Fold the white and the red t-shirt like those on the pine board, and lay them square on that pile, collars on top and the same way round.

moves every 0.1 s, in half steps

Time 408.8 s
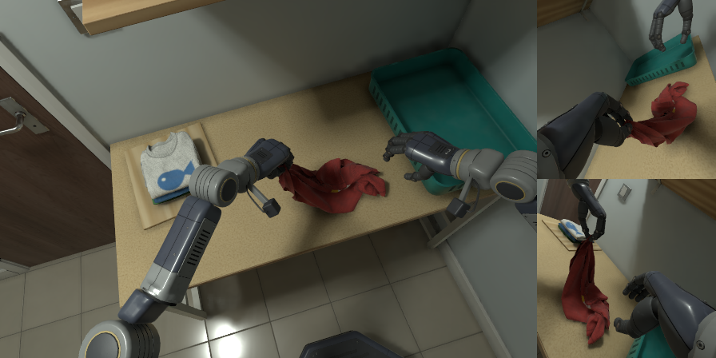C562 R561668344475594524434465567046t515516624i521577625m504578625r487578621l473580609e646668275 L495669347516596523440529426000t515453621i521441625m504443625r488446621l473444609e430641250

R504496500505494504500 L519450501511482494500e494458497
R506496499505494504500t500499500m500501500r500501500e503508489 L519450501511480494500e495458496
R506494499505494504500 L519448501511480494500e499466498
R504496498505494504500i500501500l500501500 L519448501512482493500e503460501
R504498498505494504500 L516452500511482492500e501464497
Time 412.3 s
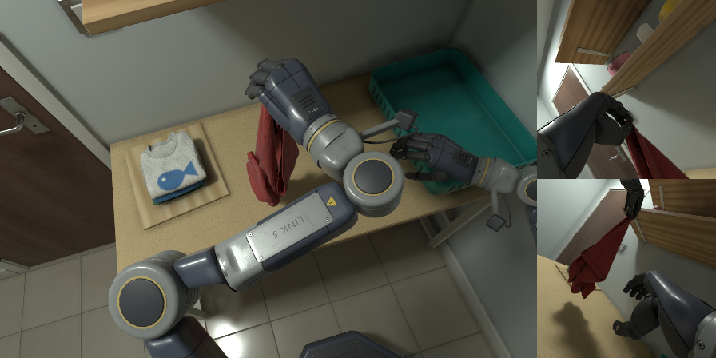C562 R561664342438571533437430533056t515511624i521583625m503583625r487583621l472585609e637689260 L494599345455561565535579449000t516453621i521441626m504443625r488447621l473445609e456607267

L498498496
hold
hold
hold
hold
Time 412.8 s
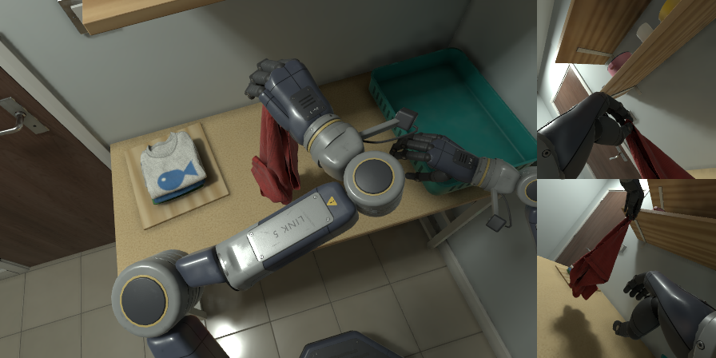C562 R561664341437571533438429533056t515511624i521583625m503583625r487583621l472585609e637689260 L494599345455561565535579449000t516453621i521441626m504443625r488447621l473445609e456608268

L498498496
R496498497 L497498495
hold
hold
hold
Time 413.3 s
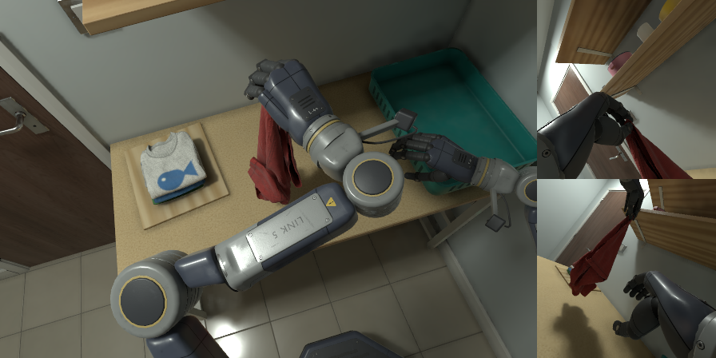C562 R561664341437571533438429533056t515511624i521583625m503583625r487583621l472585609e637689260 L494599344455561565535579449000t516453621i521441626m504443625r488447621l473445609e456608268

hold
hold
hold
hold
hold
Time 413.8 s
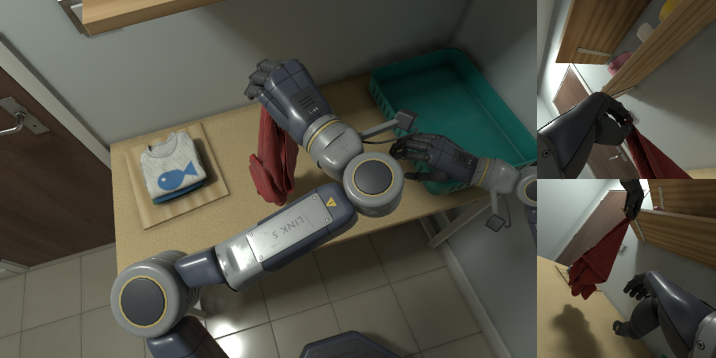C562 R561664341437571533438429533056t515511624i521583625m503583625r487583621l472585609e637689260 L494599344455561565535579449000t516453621i521441626m504443625r488447621l473445609e456608268

hold
hold
hold
hold
hold
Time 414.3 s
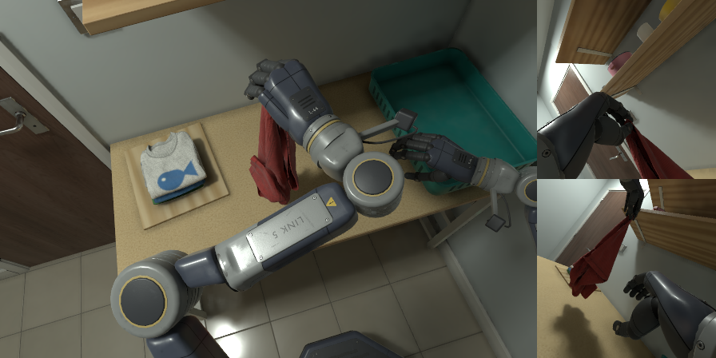C562 R561664341437571533438429533056t515511624i521583625m503583625r487583621l472585609e637689260 L494599344455561565535579449000t516453621i521441626m504443625r488447621l473445609e456608268

hold
hold
hold
R498500496
R497498495499502503500
R495498491498506505500
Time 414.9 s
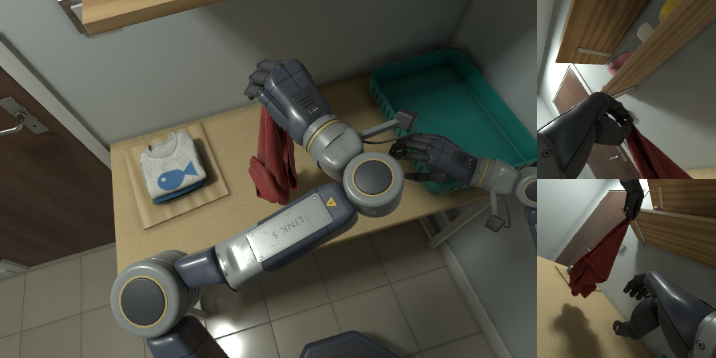C562 R561664341437570533438429534056t515511624i521583625m503583625r487583621l472585609e637690260 L494599344455561565535579449000t516453621i521441626m504443625r488447621l473445609e456608268

R493498488496510509500
R490496485494512510500i500499500m501499500l500499500e492514477
R487496484493516513500e489518472
R486498483491518516500t500501500m501500500r500499500
R485498481491518516500m500499500
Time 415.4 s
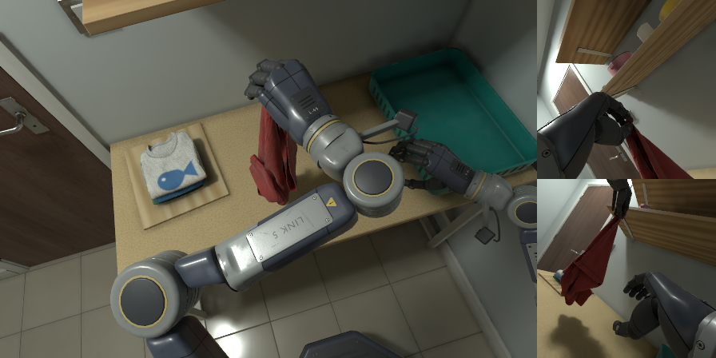C562 R558664338433565537452425546056t515511624i521582625m504582625r487583621l472584609e633695252 L494599344455561565535579449000t516453621i521441626m504443625r488447621l473445609e456608268

R483496482491518516500m499500500l500499500
R483496482491518516500t501506500i500497500m500499500
R483496482491520516500t500501500i500500501m500500501r500499500
R482496483491520516500t500505500i500497500m500498500
R482496483493518517500t500499500i499500500m499500500r500498500l500499500
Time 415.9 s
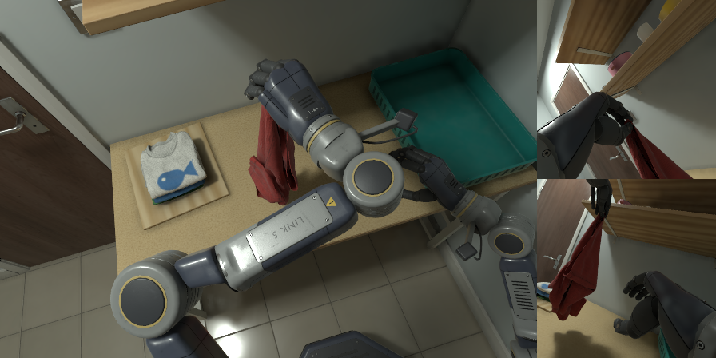C562 R553663334431557544475424560052t515515624i521581626m504581626r487581621l472583609e621704243 L494599344455561565535579449000t516453621i521441626m504443625r488447621l473445609e456608268

R482496483492518515500i500499500m500498500
R482496483491518516500
R480496484491518516500
R480496484491518516500t500501500r500499500l500499500
R478496485491518516500t500501500i500499500m500499500
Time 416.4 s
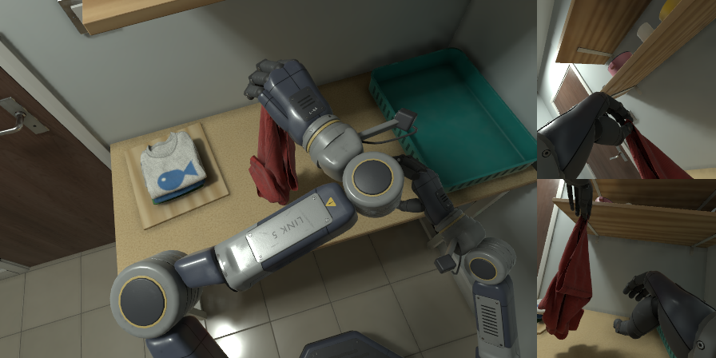C562 R548661331430550551496426567051t515514624i521580626m504580626r487580621l472582609e598709232 L494599344455561565535579449000t516453621i521441626m504443625r488447621l473445609e456608268

R479496486491518516500
R479498486492520515500t500505500i500497500m500498500e411490450
R478498485492520515500t500501500i500499500m500499500r500499500l500499500e400480443
R479496486491518516500i500499500e404470445
R477496487491518516500t500499500i500499500m500499500r500498500e406460444
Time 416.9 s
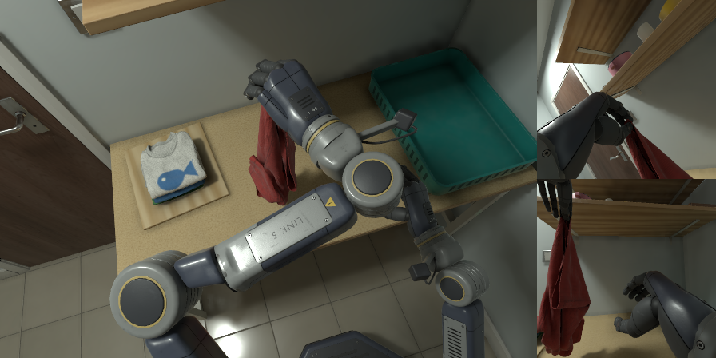C562 R542660327433543560523435572046t515517624i521578626m504578626r487579621l472581609e573705218 L494599344455561565535579449000t516453621i521441626m504443625r488447621l473445609e456608268

R478494489491520516500r500499500e407448441
R475496488491518516500r500499500l500499500e410436440
R476496490492518515500e413424440
R476496490492518515500e428422448
R487496493e470464475
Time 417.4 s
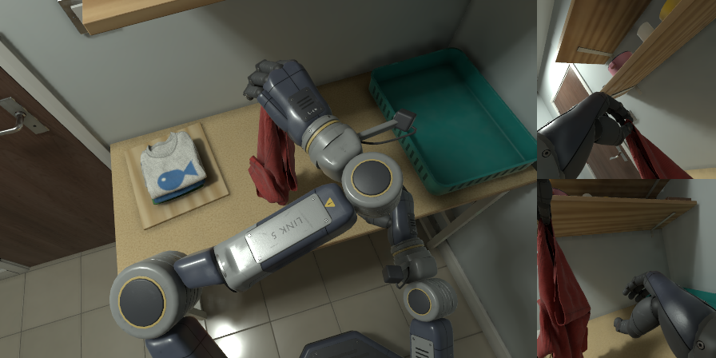C562 R536659326438539568544445571046t515516624i521577626m504577626r487578621l472580609e549687201 L494599344455561565535579449000t516453621i521441626m504443625r488447621l473445609e456608268

R498498496499502503500e514514504
R502500499e535536518
Re540538519
Re542538523
Re545540528
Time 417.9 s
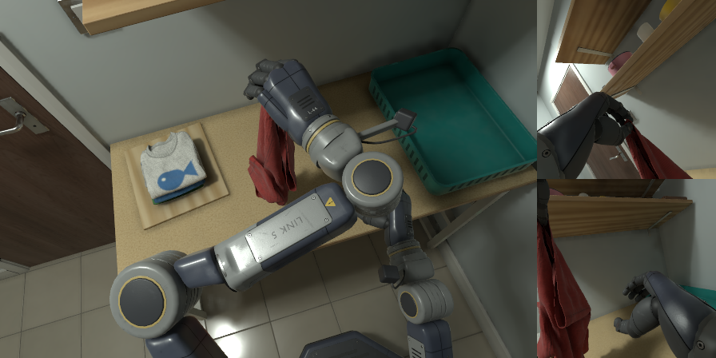C562 R535659325439538569547447571046t515516624i521577626m504577626r487578621l472580609e557694204 L494599344455561565535579449000t516453621i521441626m504443625r488447621l473445609e456608268

Re548540531
R498498496497504504500t500501500r500499500e526520518
R487496493494512510500e468474479
R480496493493514513500e444454464
R485496492e481484490
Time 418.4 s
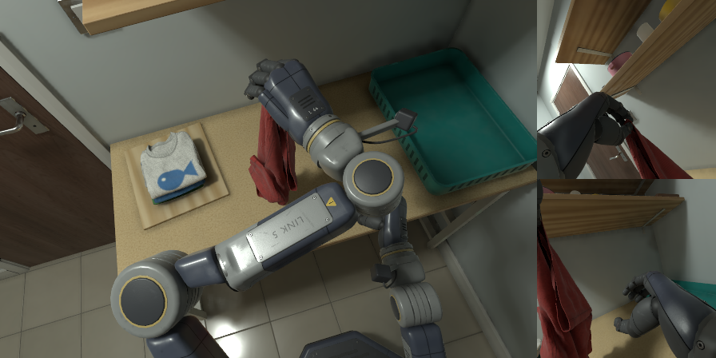C562 R533658325441537571553452570045t515517624i521577626m504577626r487577621l472580609e557693203 L494599344455561565535579449000t516453621i521441626m504443625r488447621l473445609e456608268

Re518518517
R504498500e534532529
Re536532533
R495498496497504504500i500499500m500499500l501499500e508510511
R482496492495512512500e460470476
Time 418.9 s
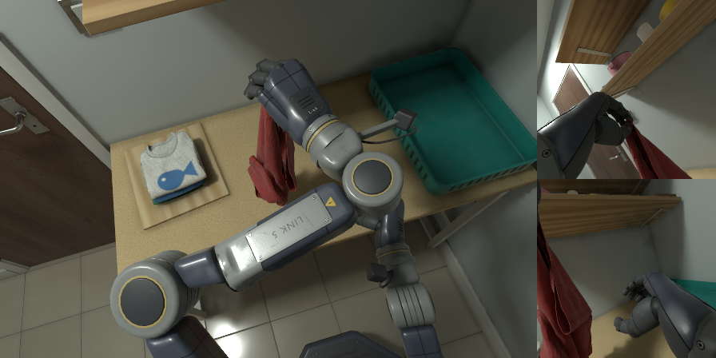C562 R531658325442537573557454569045t515517624i521577626m504577626r487577621l472579609e563698208 L494599344455561565535579449000t516453621i521441626m504443625r488447621l473445609e456608268

R479494491493514513500e452462471
Re488492500
R499498498e516518521
R502500499i500499500m500499500r500499500e515518519 L504500500500500500500
R491498496496508509500t500501500e479486491
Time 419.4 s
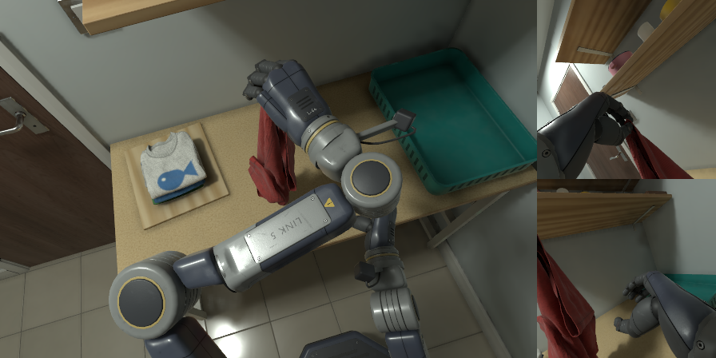C562 R528657324445536575563460566044t515517624i521576626m504576626r487577621l473579609e560697207 L494599344455561565535579449000t516453621i521441626m504443625r488447621l473445609e456608268

R476494490492516515500l500499500e452460474
R467492486491518516500e452456478
R466492489491518516500i500499500r500499500e459464488
R470494491491518516500t500501500e464468497
R470496491491518516500t500499500l500499500e466472500
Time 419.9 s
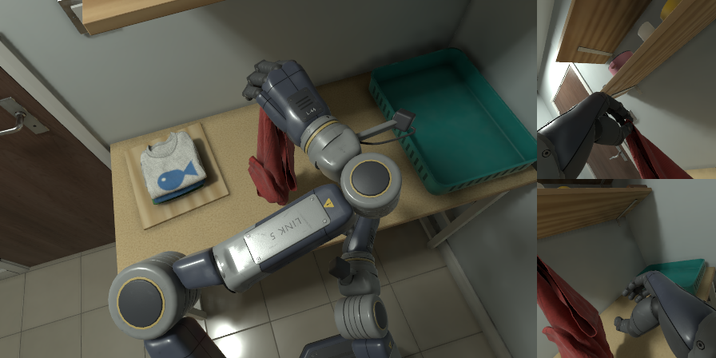C562 R520656322452535581579476557042t515518624i521575626m504575625r487575621l473578609e548686203 L493599344455562565535579449000t516453621i521441626m504443625r488447621l473445609e456608268

R470496491491520516500t500501500m500499500e466472505
R470496491492520518500t500500501i500499500r500499500l500499500e465472507
R467496490492518518500t500505500i500497500m500498500
R467498493492518515500t500502500i500499500r500499500l500499500
R470502500492516515500
